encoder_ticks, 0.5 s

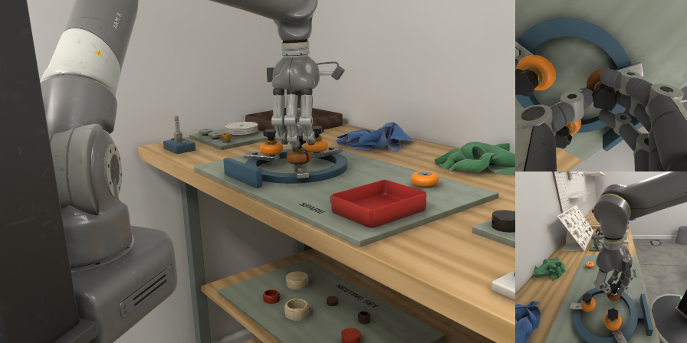R joints -25 44 -51 78 8 88 119, 686 -68 103, 0 0 -100, -99 -12 0, 27, tips 0 -22 174, 30 8 174, 0 28 178, -30 8 174. Torso joints 670. Base. Camera -459 -531 390, 86 43 -28, 43 -90 -6
1768,2547,1468,2934,2140,3051,3407,27,0,-22,174,30,8,174,0,28,178,-30,8,174,670,0,0,2048

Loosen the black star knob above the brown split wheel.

1865,2475,1658,2951,2024,2983,2776,12,0,-3,167,30,9,174,0,6,172,-30,9,174,670,0,0,2048
